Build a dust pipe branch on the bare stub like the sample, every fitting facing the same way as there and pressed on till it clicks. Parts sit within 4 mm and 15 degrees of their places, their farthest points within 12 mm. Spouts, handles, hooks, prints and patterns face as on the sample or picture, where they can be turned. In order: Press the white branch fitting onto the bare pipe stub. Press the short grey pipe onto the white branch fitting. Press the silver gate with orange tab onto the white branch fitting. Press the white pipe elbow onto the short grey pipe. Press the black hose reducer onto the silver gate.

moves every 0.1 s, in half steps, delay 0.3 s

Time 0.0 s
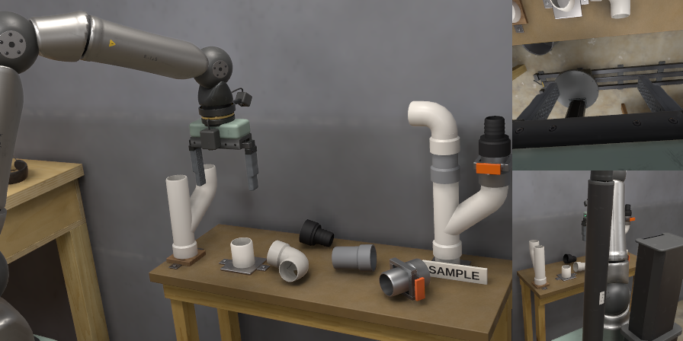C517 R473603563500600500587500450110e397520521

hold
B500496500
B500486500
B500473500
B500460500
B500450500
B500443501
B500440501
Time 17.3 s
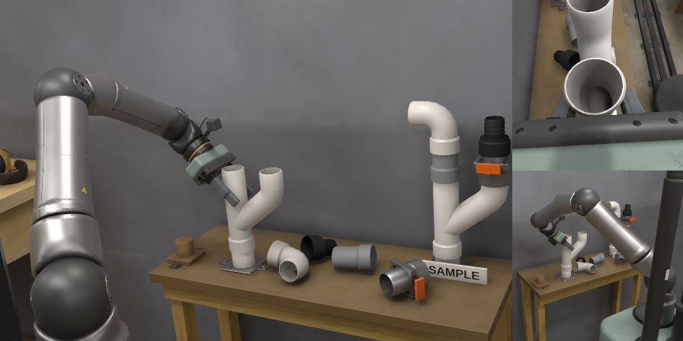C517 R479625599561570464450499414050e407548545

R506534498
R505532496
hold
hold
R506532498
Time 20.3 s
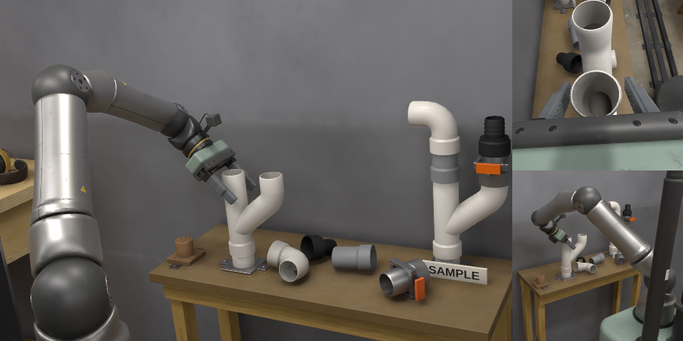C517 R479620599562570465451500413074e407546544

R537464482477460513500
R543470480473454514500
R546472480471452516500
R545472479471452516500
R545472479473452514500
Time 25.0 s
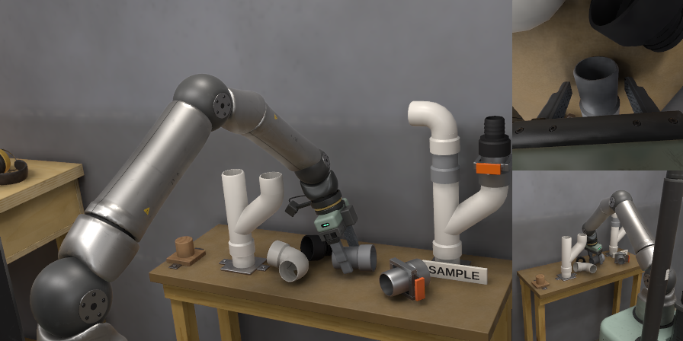C517 R534662584530595488537500593074e470555533

R500500500498500501460
R500500500500502500490
R500500500502502499490
R500500500500500500490
hold
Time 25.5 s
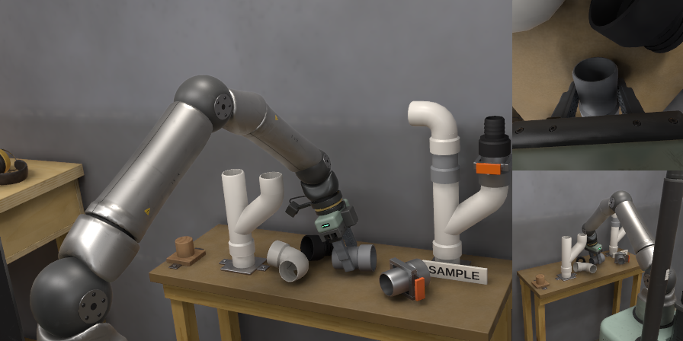C517 R534662584530595488537501593049e470555533

hold
hold
hold
R500490500
R498478501501500502500
R490460503505500509500
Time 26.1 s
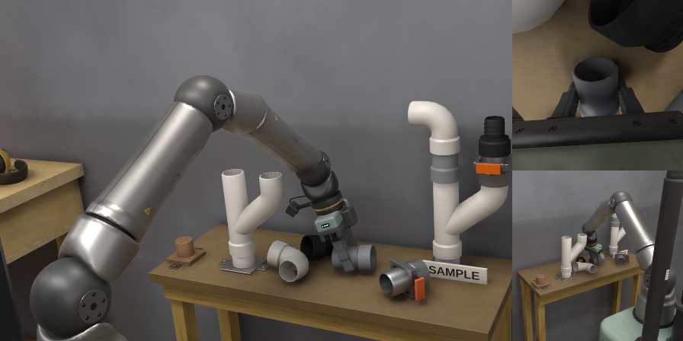C517 R534662584530595487538500593049e470555533

R484440506508502516500
R475418508513502525500
R466402512518502534500
R457392514522504542500
R454388517522504546500
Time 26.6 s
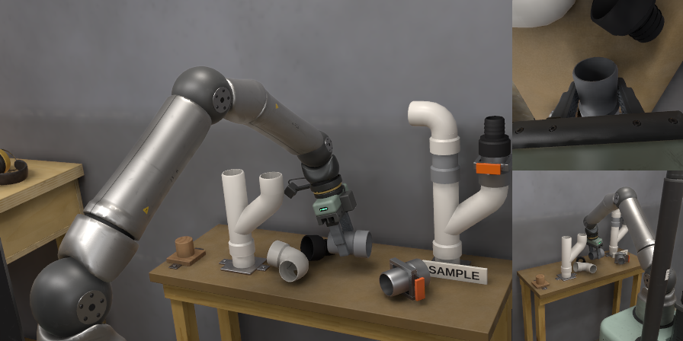C517 R532651585521597492539499592049e470551528

R453384518524504548500
R450384518525504549500
R447386518525504549500
R443392519525504552500
R428408520525502552500
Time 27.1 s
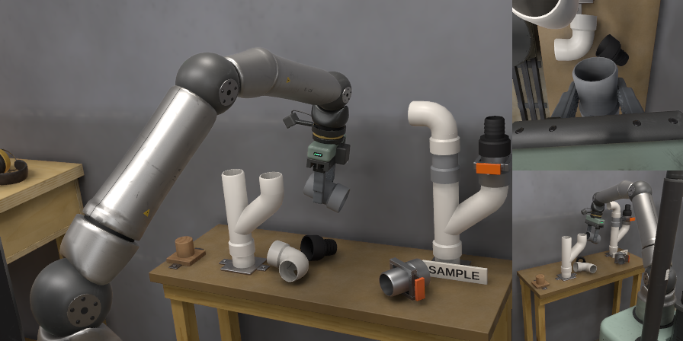C517 R519620589481597513543496590049e474544514

R413426523526502554500
R397444525527502555500
R391464528527502555500
R393482531526502554500
R403494530523502551500
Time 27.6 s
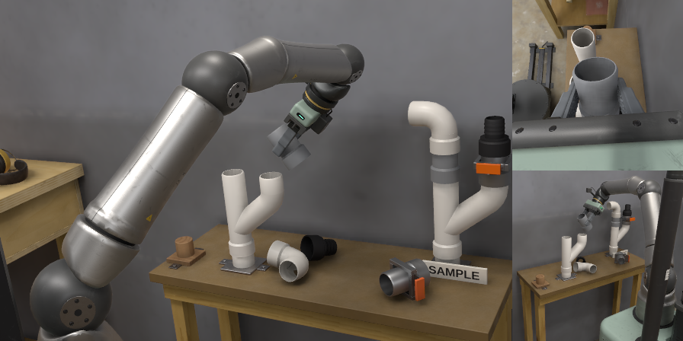C517 R499594595440572535547496588049e478542505

R422506525519502542500
R443514521514502533500
R466516515509500521500
R482512507503500510500
R491506502
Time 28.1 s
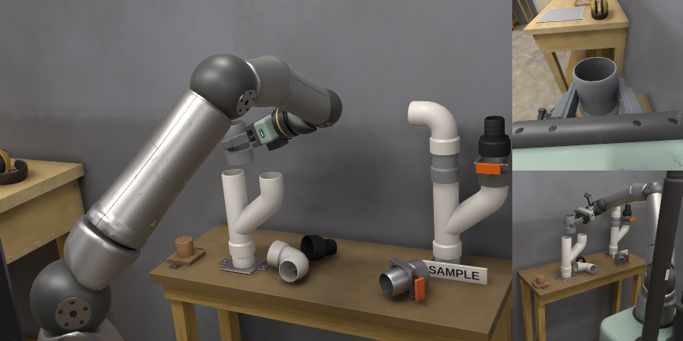C517 R474592602418530548550499587049e481543499

hold
hold
hold
R503504500
R504510499497500497500
R503516500
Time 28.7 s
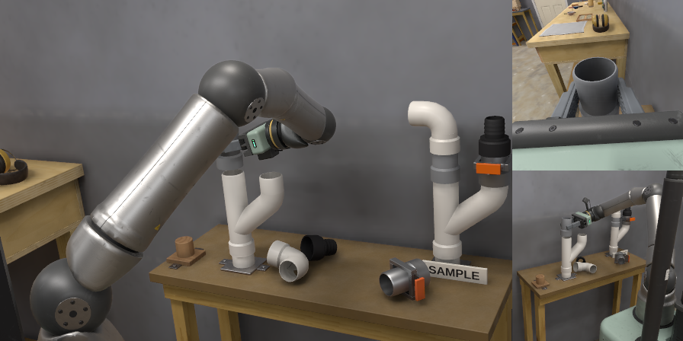C517 R470594604416523549550500587049e484546500

R500522500497500497500
R502528499499500498500
R500528500
R501530502
R498530501499500498500
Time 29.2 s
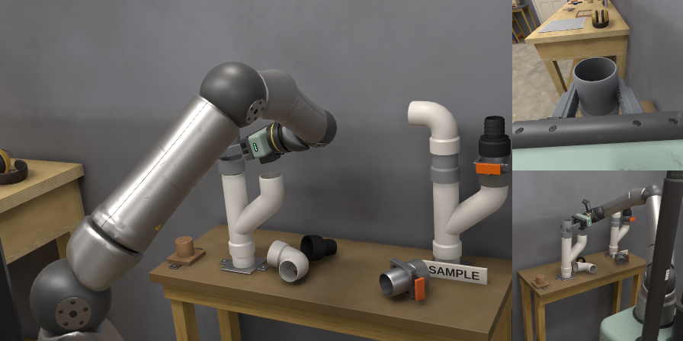C517 R471597604416525548550500587049e485547500

R500530500
R498528501499500496500
R498534501
R498536501
hold
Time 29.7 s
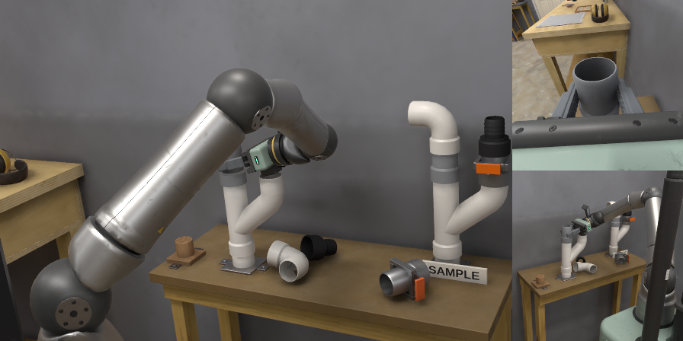C517 R471603604416525548550500587049e487549502

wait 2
R498522501
R498528501
R498532501
R497538503
hold
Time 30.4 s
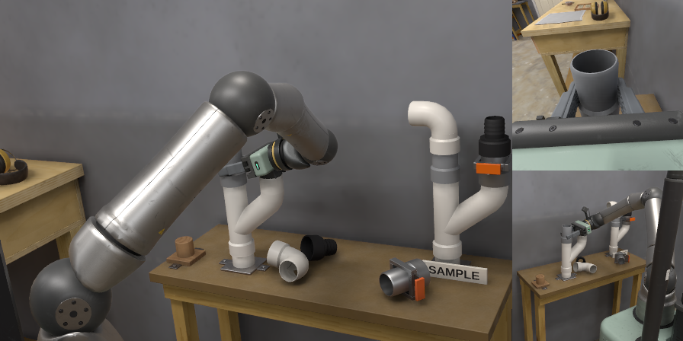C517 R471606604416526548550500587049e487550502

hold
R498526501496502495500
R498514501497502497500
R500506500499502498500
R500498500500500500500
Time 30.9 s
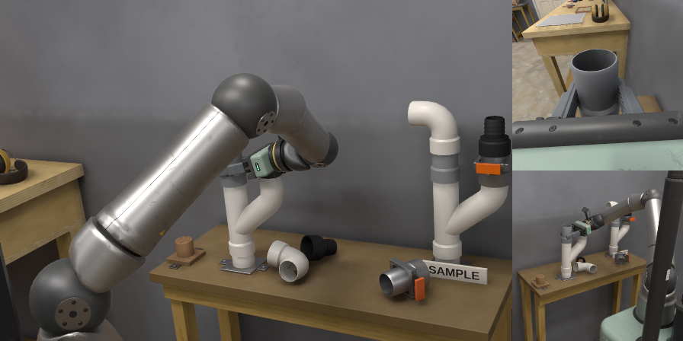C517 R471606604416524548550499587049e488551502

hold
hold
R500498500500500500525
R500500500
hold
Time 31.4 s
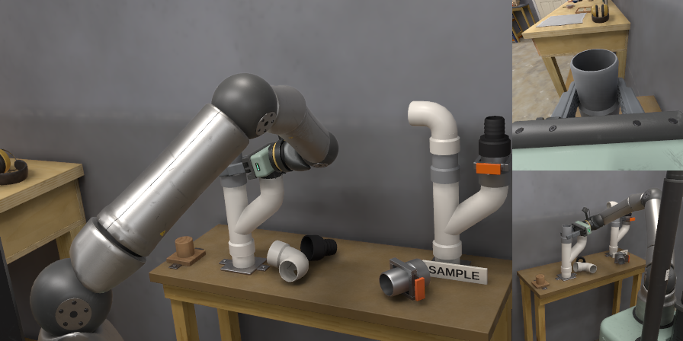C517 R471606604416524548550500587049e488551502

hold
R500502500
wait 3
R506496495
R515492490500500497500
R528490480501496492500
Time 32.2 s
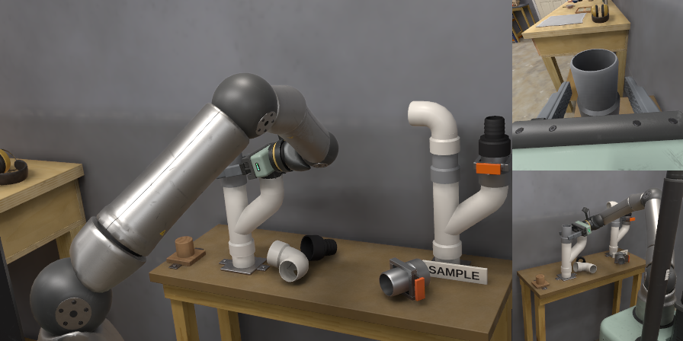C517 R471606604416524548550500587074e488551502

R541490469500492484500
R558492455498488473500
R571494442498482463500
R580498434499478454500
R588504430499476449500
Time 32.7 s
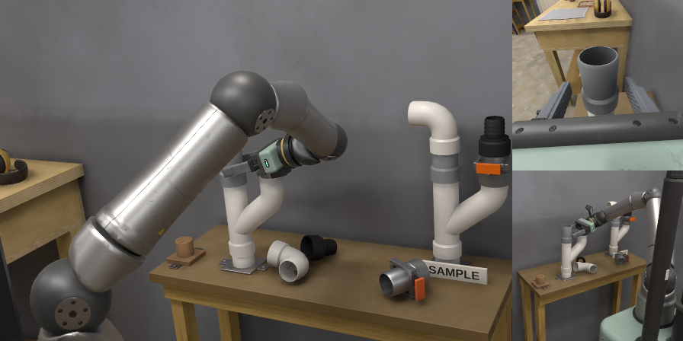C517 R477604600416529546547496588074e488550500

R586512429498476447500
R586520432498476447500
R583534434497476446500
R581552438497474446500
R577568442498474444500
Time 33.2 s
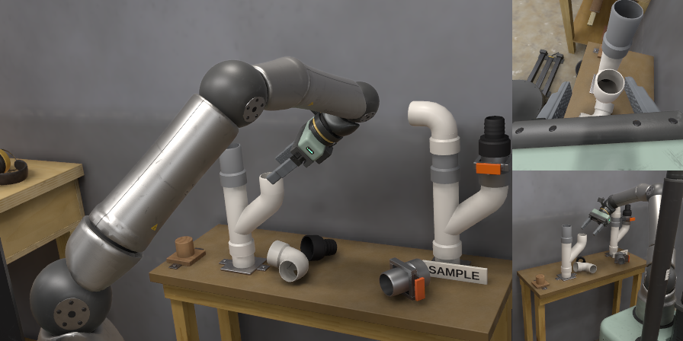C517 R499605581429564530524482595074e484545497

R574580445500476446500
R572586449500476446500
R571590452498476444500
R570586453497476446500
R568580454498476447500
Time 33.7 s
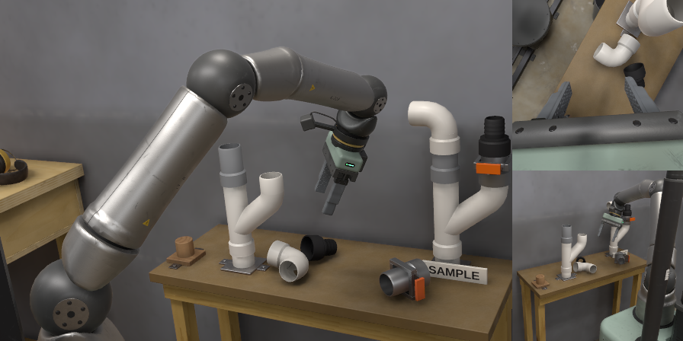C517 R521620564465593516490480597074e481540493

R559572462499480454500
R546556468499484464500e492496509
R532540479500488474500
R518524488500494482500
R509512495
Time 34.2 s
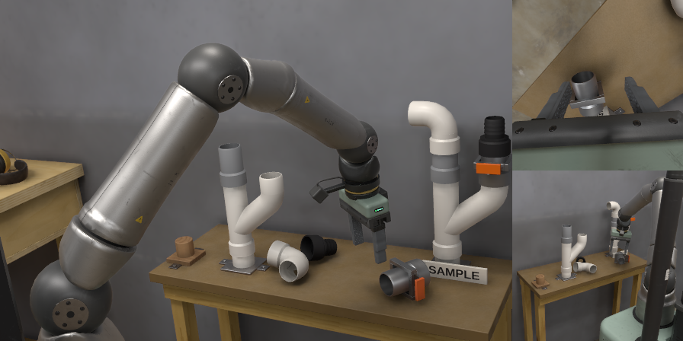C517 R540642551510599511462494592074e478538491

R502504499
R500502500500500500500
R500500500
hold
R501508502
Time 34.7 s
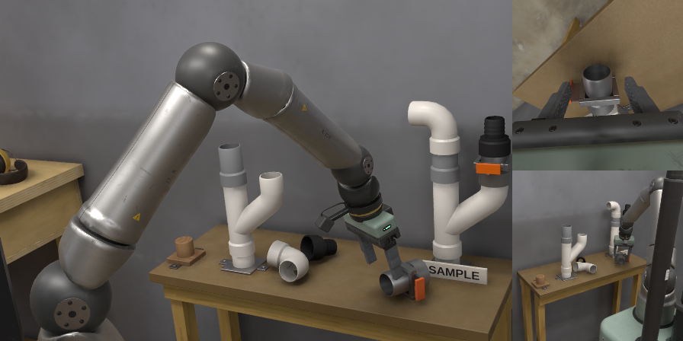C517 R545648548523597512456499590074e477537493

R505520503
R509534505500498500500
R512544505
R512546505
R509540505
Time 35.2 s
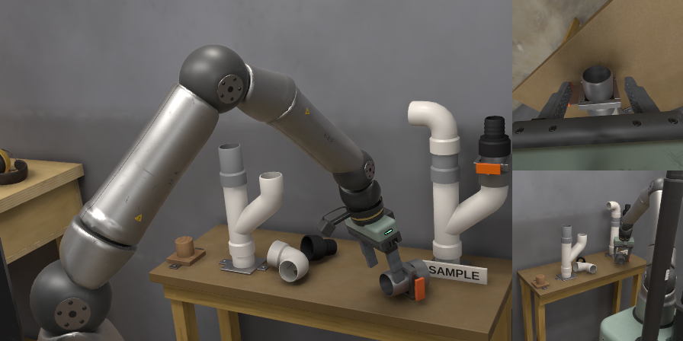C517 R546651549523597512456499590074e479539494

R505526503499500498500
R503514503
hold
R502502499
R500500500500500500460
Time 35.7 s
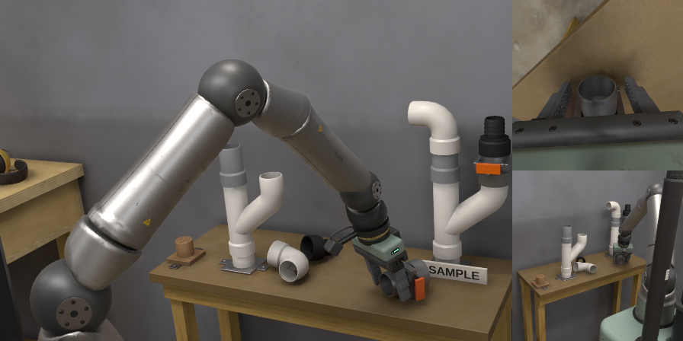C517 R548661550523597511455500589074e484545498

R500500500500500500460
R500500500500500500460
R500500500500500500460
R500500500500500500490
R500500500500500500490
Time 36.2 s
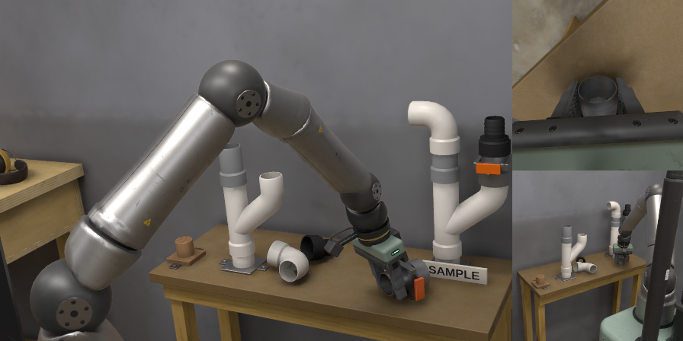C517 R549662550523597511455500589049e484545498

R500500500500500500490
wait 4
R500492500
R497480503500500503500
R489460509501504507500
R479444515500508513500
R467426522501512523500
R454414532501516533500
R445406537503520542500
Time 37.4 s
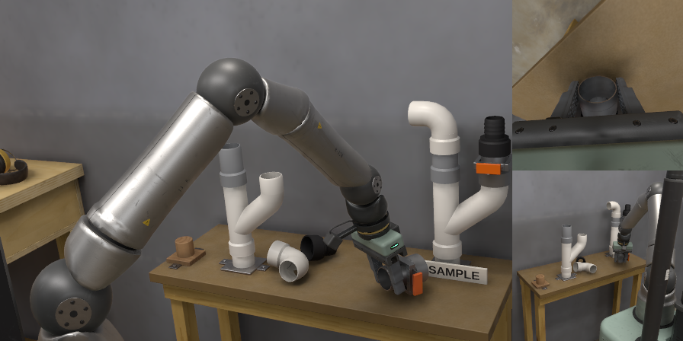C517 R548658551520597511456499590050e483544496

R437404544502522550500
R436402545502524553500
R433400547503526554500
R433396547503526554500
R436398548502524556500
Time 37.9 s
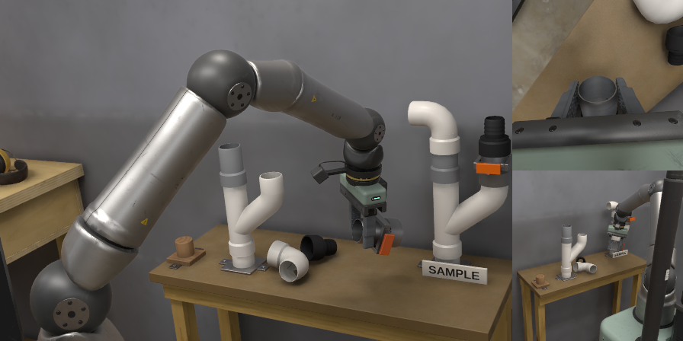C517 R534634560489599512475486596050e481541494

R437398549502524556500
R437398549502526556500
R436408548503526554500
R436422548503524554500
R434444549502524556500
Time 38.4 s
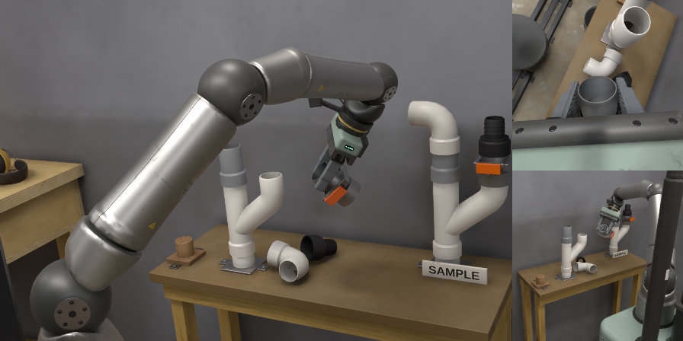C517 R516606573446581522508479597050e484545497

R435468551503524554500
R443488544503522547500
R453500534501518538500
R468504524500512526500
R480504514500508516500
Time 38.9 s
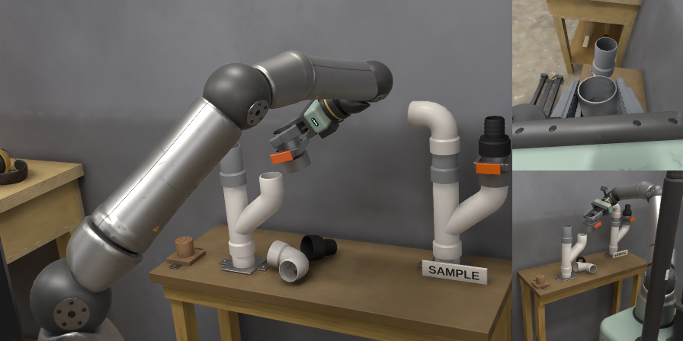C517 R498587586420545540539489591050e486546496

R489502506
R497502503500502503500
R500500500
hold
hold
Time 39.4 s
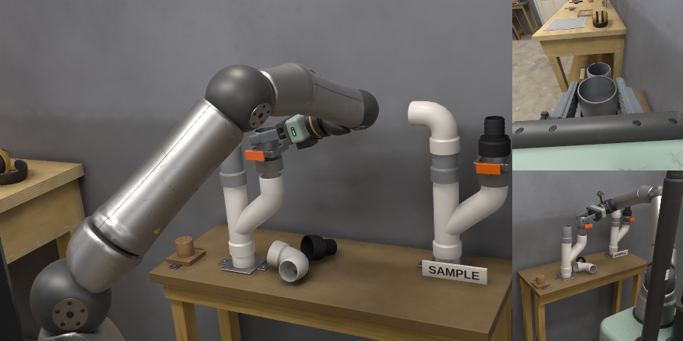C517 R490587592417526548550499587050e487547494

R501504502
R501508502
R501514502502500499500
R503520500
R503526500
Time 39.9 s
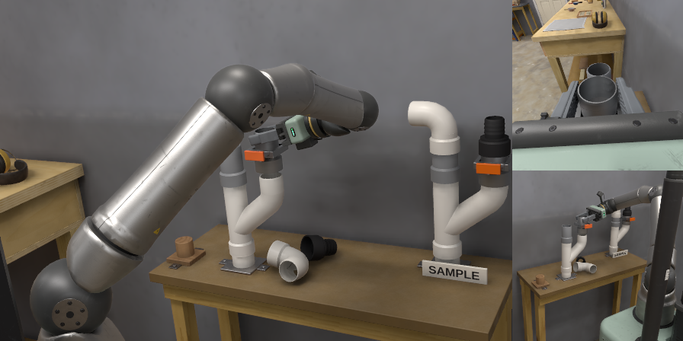C517 R490588592417526549550499587050e487547494

R500528500
R500530500
R500530500
R498528501
R498526501499500498500
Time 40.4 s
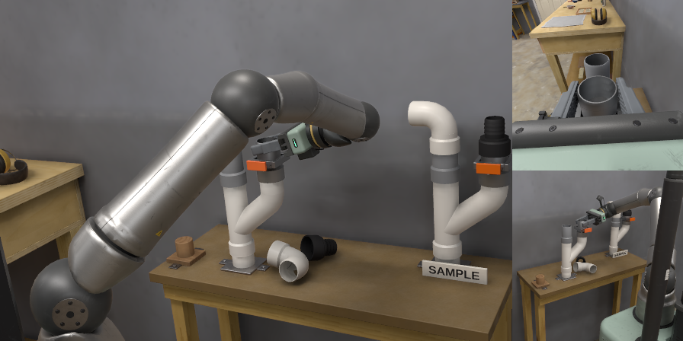C517 R490594593417526549550498586050e489549495

R500530503
R500526503499500496500
hold
hold
R500520503
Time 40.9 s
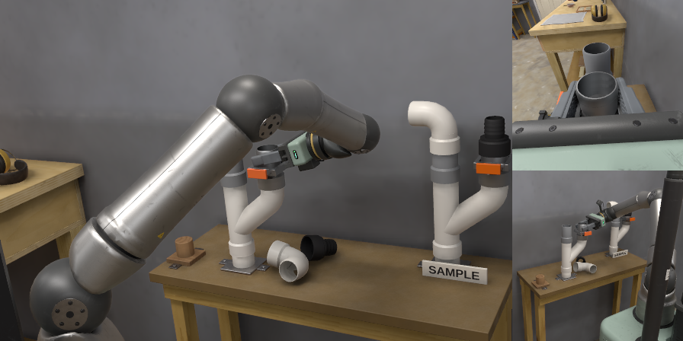C517 R490599593416526548550499587050e491551496

R498526501
R498530501
R500534503
hold
hold
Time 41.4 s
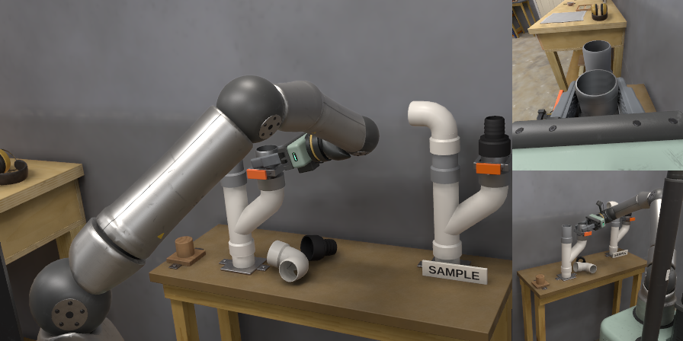C517 R490600593416525549550498587050e491551496

R498522501499500496500
R498512501500500497500
R500504500
R500496500500500497500
hold
R500496500502500499500
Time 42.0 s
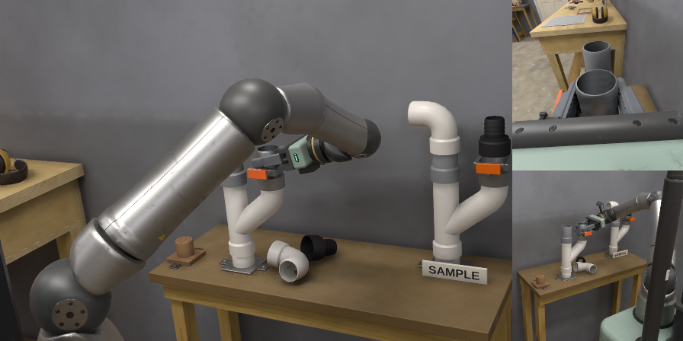C517 R490600593416524548550499587050e491552496

hold
hold
R500496500502500499510
R500496500502500499509
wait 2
R502496499
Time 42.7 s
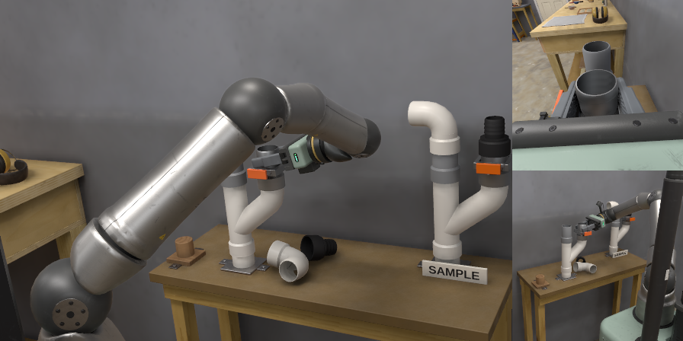C517 R490600593416524548550499587059e491552496

R500486500
R500486500498500501515
R500494500
hold
hold
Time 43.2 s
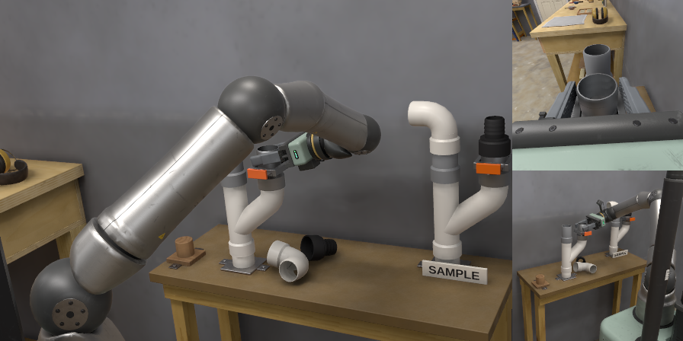C517 R490598593416524549550498587059e491551495

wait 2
R505496496
R515494493499500498504
R530496486498500494500
R544506482497500490503
R557522479493500485500
R563540479491502479500
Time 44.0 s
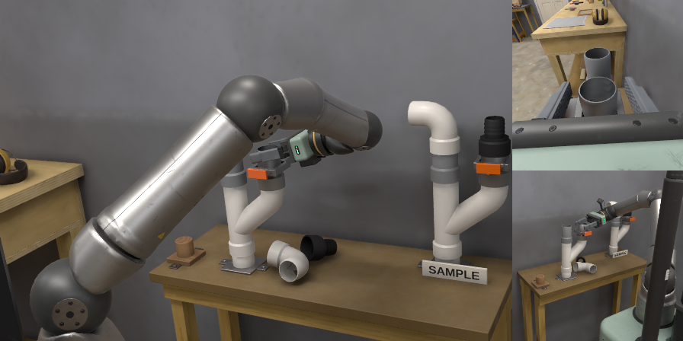C517 R492596592416524548550499587077e490551495

R554566487488504473500
R540588495486506470500
R516602507485506469500e491498523
R495606512486506470500e483490527
R480608514487506472500
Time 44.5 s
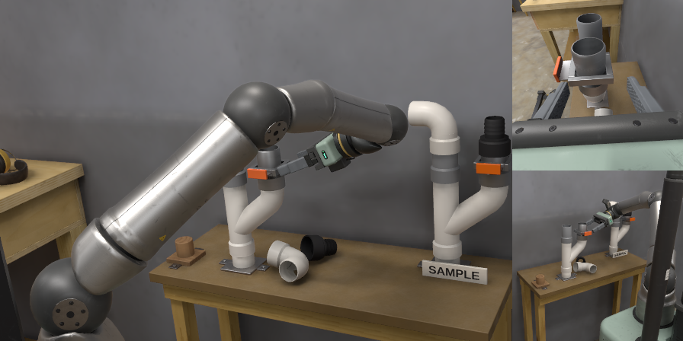C517 R506605587422542547551497586080e493554496

R473606512486508473500
R471588509488506476500
R474570506492504481500
R483550504494504487500
R487530503495502491500
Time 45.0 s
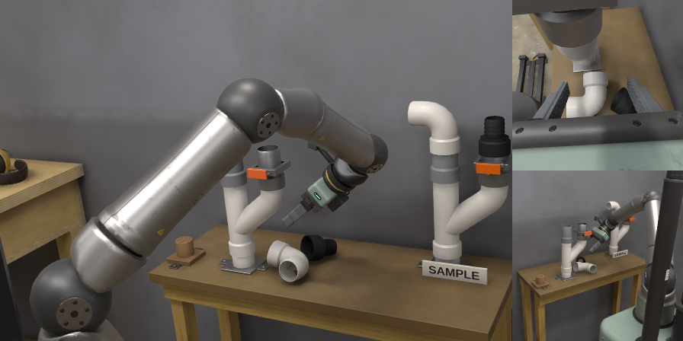C517 R505635589440567544555495583080e489553502

R493512501
hold
R500500500
hold
R500502500
